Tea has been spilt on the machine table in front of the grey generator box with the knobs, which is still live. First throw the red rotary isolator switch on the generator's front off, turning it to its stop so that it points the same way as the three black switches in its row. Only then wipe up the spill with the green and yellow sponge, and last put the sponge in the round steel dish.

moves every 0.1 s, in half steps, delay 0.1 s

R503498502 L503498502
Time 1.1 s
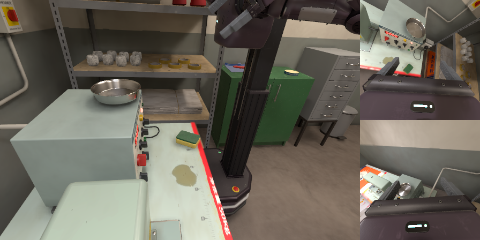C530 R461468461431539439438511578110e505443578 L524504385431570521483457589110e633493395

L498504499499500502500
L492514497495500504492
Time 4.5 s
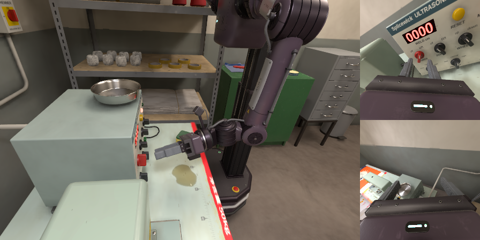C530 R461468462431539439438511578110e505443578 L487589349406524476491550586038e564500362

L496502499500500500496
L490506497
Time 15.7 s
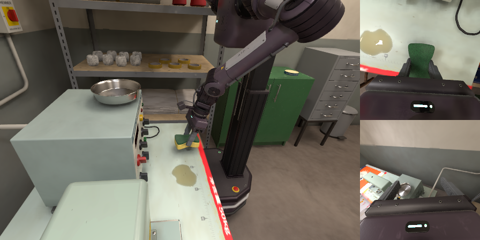C530 R461468461431539439438511578110e505443578 L513616400471595492474500597043e570496361

L501500486499466502500
L501502486499466502500
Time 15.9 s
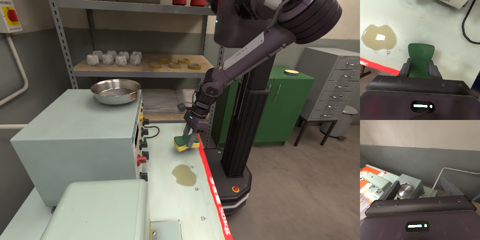C530 R460468461431540439438511578110e505443578 L513616399472595488461500592043e569497361

L500502487500466500500
L498500486500468500500
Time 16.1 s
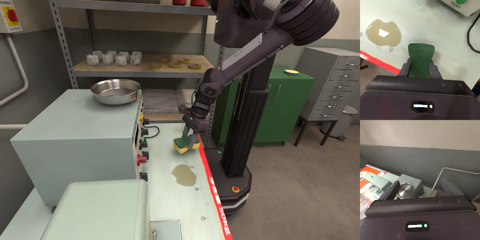C530 R461468461431539439438511578110e505443578 L513617397473595484449500586043e568498362

L499500489500476500500
L501500496498484499500
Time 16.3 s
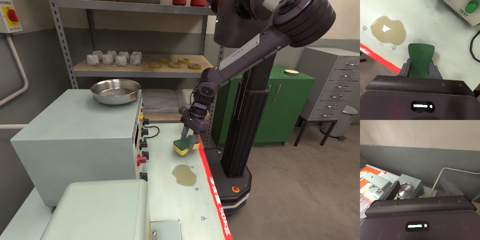C530 R461468461431540439438511578110e505443578 L512617395475595481439500580043e567499362

L503498500498492499500
hold
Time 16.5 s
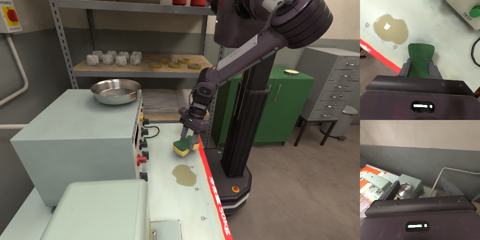C530 R460468461431540439438511578110e505443578 L512617395477595480436500576043e566500362

L502498501
hold
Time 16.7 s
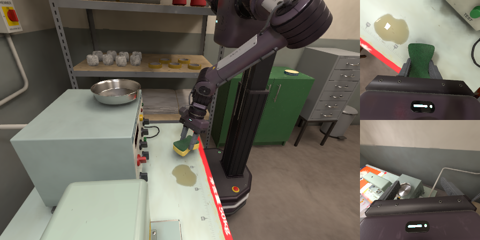C530 R461468461431540439438511578110e505443578 L512617395477595480435500576043e566500362

hold
hold
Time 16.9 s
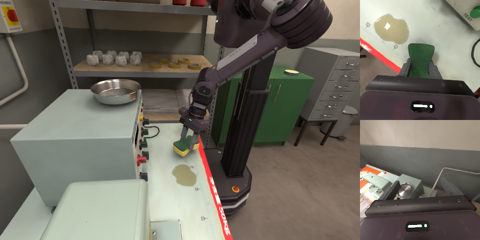C530 R461468461431539439438511578110e505443578 L512617395477595480435500576043e566500362

L503508492
L504518482
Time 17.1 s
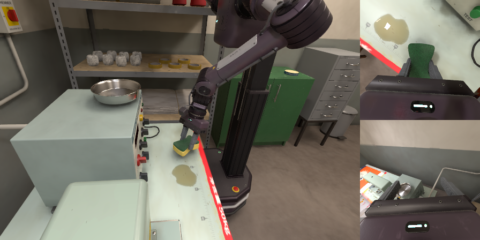C530 R461468461431539439438511578110e505443578 L512617394477595480435500576043e566500362

L504528472
L504530462e494502501
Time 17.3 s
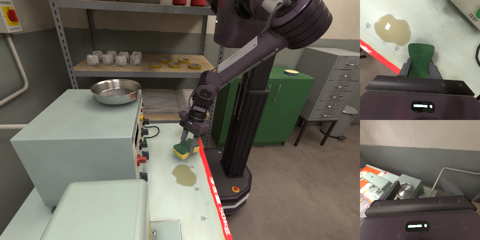C530 R461468461431539439438511578110e505443578 L512620392477595480435500576043e566500362

L507520452e501492498
L509508443
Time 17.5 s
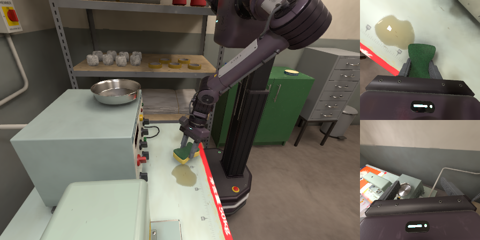C530 R461468462431540439438511578110e505443578 L513623388476595480436500577043e566500362

L511506437
L510506435
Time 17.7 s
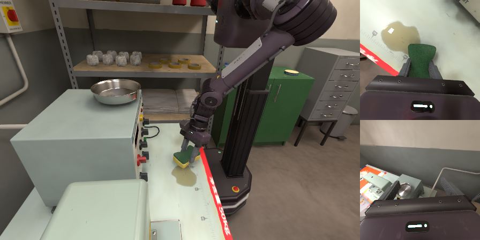C530 R461468462431539439438511578110e505443578 L513623382476595480436500577043e568498362

L510504435
L510504435
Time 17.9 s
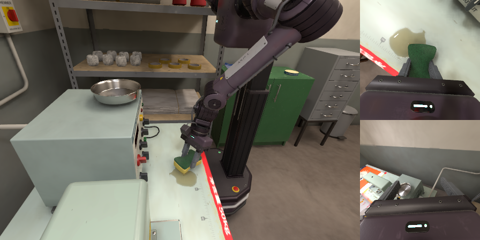C530 R461468462431539439438511578110e505443578 L514623375476595481436500577043e569497361

L510504435
L509502436
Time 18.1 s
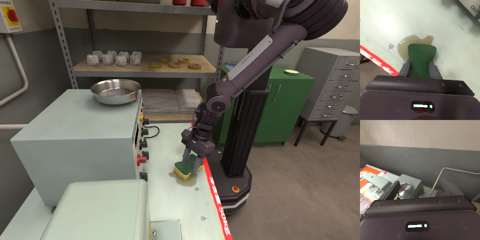C530 R461468462431539439438511578110e505443578 L514623368476595481436499577043e571495361

L510502435
L509502436
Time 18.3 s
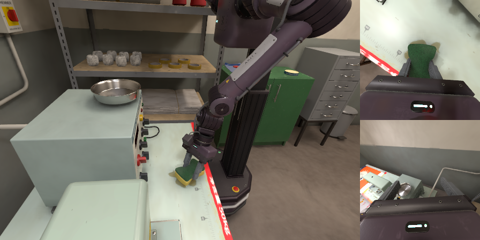C530 R461468462431539439438511578110e505443578 L515623362476595481436500577043e572494361

L509502436
L509502436
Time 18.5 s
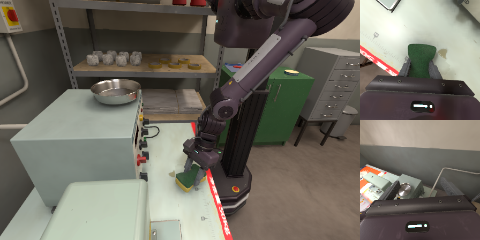C530 R461468462431539439438511578110e505443578 L516623355476595481436499577043e573493361

L502502438
L492502445
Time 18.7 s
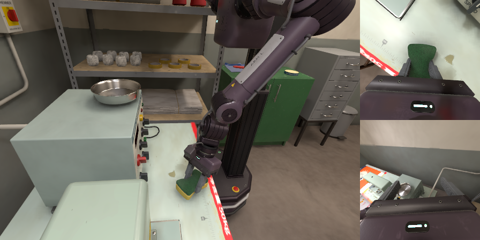C530 R461468462431539439438511578110e505443578 L516623348476595481436500577043e573493361

L474502465
L458502485
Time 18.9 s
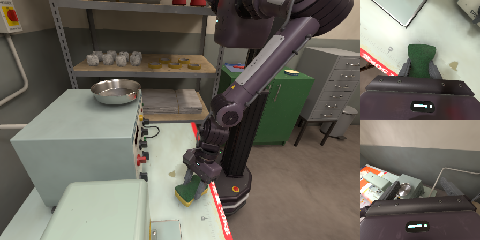C530 R461468462431539439438511578110e505443578 L515623343477595480436500576043e573493361

L451502510
L457502532
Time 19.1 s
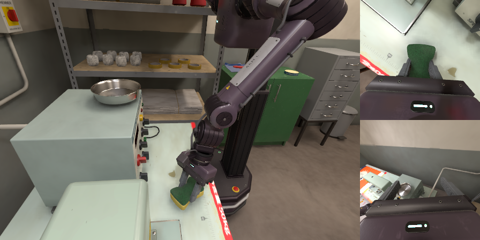C530 R461468461431539439438511578110e505443578 L510624342477595480435501576043e571495361

L473502550
L486502563502500501500
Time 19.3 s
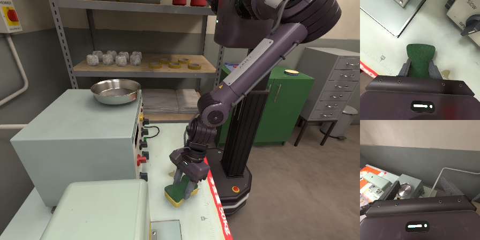C530 R460468461431540439438511578110e505443578 L506624345477595479435501576043e569497361

L494502569
L496502570
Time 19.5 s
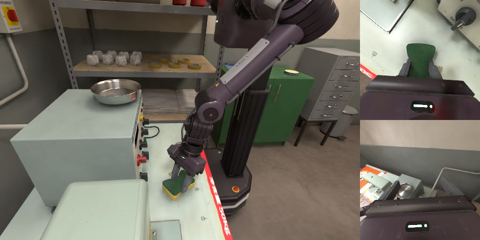C530 R460468461431540439438511578110e505443578 L505624352477595479435500576043e568497361

L497502569
L497502569
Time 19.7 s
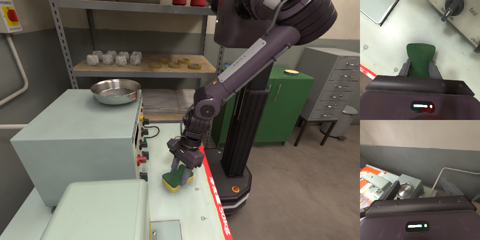C530 R461468462431539439438511578110e505443578 L504623358476595479435500576043e567498362

L497502569
L497500569e480508502
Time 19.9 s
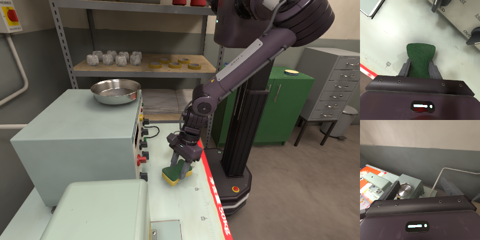C530 R461468461431539439438511578110e505443578 L503623365476595479435500576043e567499362

L500488566
L500472558
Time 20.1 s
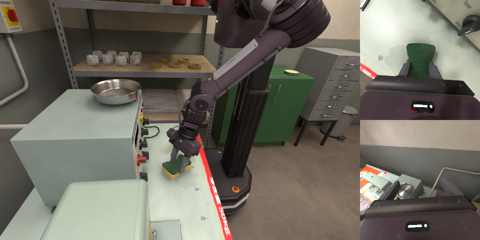C530 R461468461431539439438511578110e505443578 L503623372476595480435500576043e565499362

L504450544
L507432531
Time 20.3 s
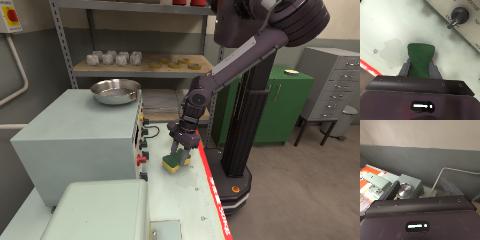C530 R460468461431540439438511578110e505443578 L503619378477595480435500576043e565499362

L508442519
L506462512
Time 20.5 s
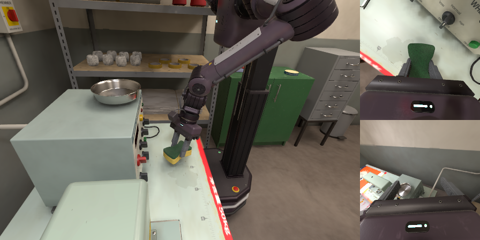C530 R461468461431539439438511578110e505443578 L504612380476595480435500576043e568496361

L502482507
hold
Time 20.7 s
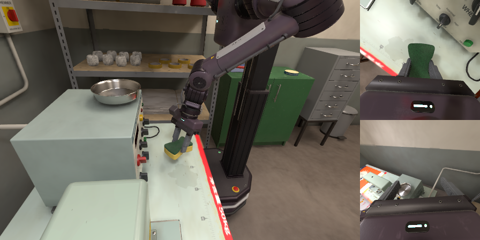C530 R461468461431539439438511578110e505443578 L504609381476595480435500576043e569494361

hold
hold
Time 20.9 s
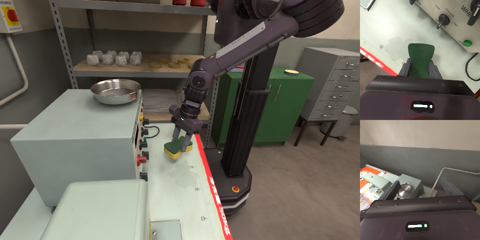C530 R460468461431540439438511578110e505443578 L504609381476595480435500576043e569494361

L503498502
hold
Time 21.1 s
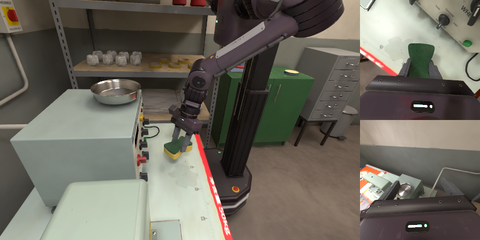C530 R460468461431540439438511578110e505443578 L504609381477595480435500576043e569494361

hold
Le503508502
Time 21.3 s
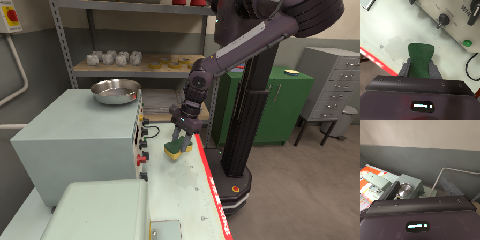C530 R461468461431539439438511578110e505443578 L504609381476595480435500576043e569494361

hold
hold
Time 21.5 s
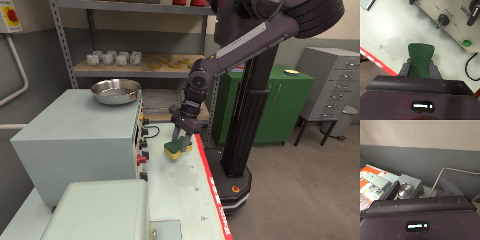C530 R461468461431539439438511578110e505443578 L504609381477595480435500576043e570494361

Le503508502
hold
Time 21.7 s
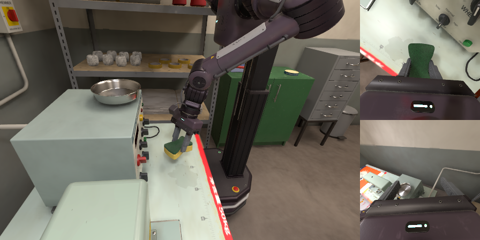C530 R461468461431540439438511578110e505443578 L504609381476595480435500576043e570494361

Le507510501
hold
